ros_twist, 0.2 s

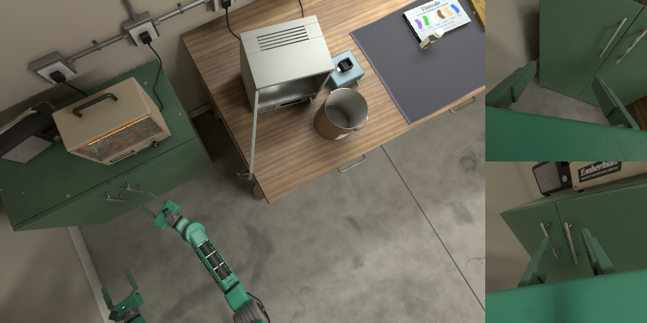R 651 -80 310, 90 43 -5, 43 -90 0, 52. L 433 207 229, 96 9 -28, 10 -100 0, 104. Base. Camera 399 -392 1435, 15 -10 -98, -53 -85 0

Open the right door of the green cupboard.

right_twist: {linear: {x: 0.000, y: 0.000, z: -0.087}, angular: {x: 0.00, y: 0.00, z: 0.00}}
right_gripper: {position: 0.052}
left_twist: {linear: {x: 0.000, y: 0.000, z: -0.089}, angular: {x: 0.00, y: 0.00, z: 0.00}}
left_gripper: {position: 0.104}
cmd_vel: {linear: {x: 0.000, y: 0.000}, angular: {z: 0.00}}
